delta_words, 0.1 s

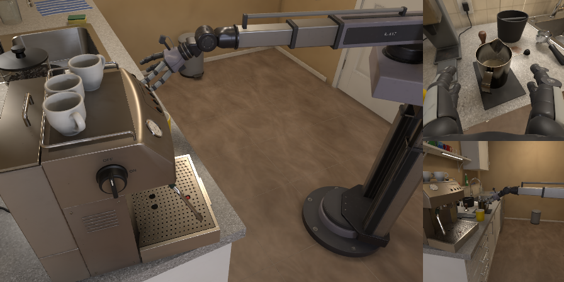R -219 571 1028, -85 51 -14, -17 0 99, 126, tips 19 -74 146, 18 74 146, -18 74 146, -18 -74 146. Camera 708, 1 65 76, 100 -2 0

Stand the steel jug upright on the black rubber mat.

R right 37 up 17 away 7 tipnear 1 tipleft 4t500501500i500500500m500500500r500501500
